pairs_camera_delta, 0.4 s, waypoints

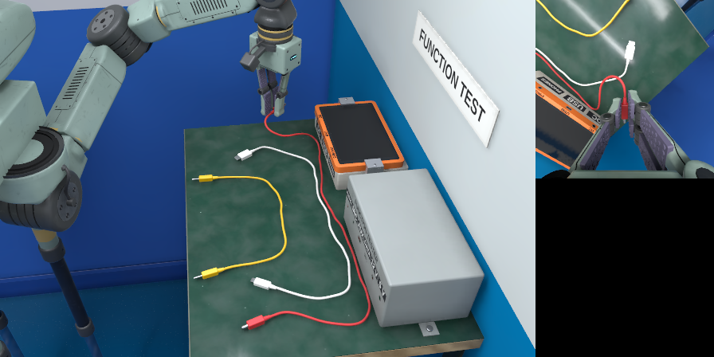R 14 -145 1078, 0 76 66, -76 -42 49, 10. Base. Camera 685, 0 -75 -66

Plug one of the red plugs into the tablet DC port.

position x=+30 y=+11 z=+10 rotation rx=+0.5 ry=+28.0 rz=+23.9 grip=-9 | base forward=+0 left=+0 turn_left=+0.0
